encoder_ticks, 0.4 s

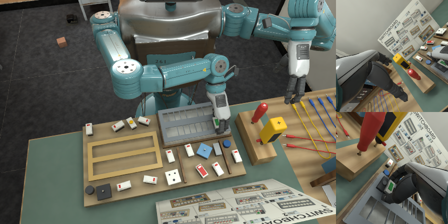R joints 112 -11 -93 96 62 -93 101, 437 144 83, 0 -1 -100, 99 10 0, 50, tips 16 14 124, 21 79 126, 4 79 125. L joints 104 66 -40 123 87 -112 51, 431 309 279, 0 0 -100, -100 0 0, 96, tips 15 12 123, 21 -106 124, 4 -106 125. Torso joints 208. Camera 842 -78 854, -51 5 -86, 9 100 0
3318,1920,994,3135,2756,996,3195,50,16,14,124,21,79,126,4,79,125,3235,2793,1589,3448,3039,778,2627,96,15,12,123,21,-106,124,4,-106,125,208

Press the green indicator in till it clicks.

3334,1927,1023,3138,2772,983,3184,32,16,26,124,21,68,126,4,68,125,3235,2794,1589,3448,3039,779,2627,96,15,12,123,21,-106,124,4,-106,125,208
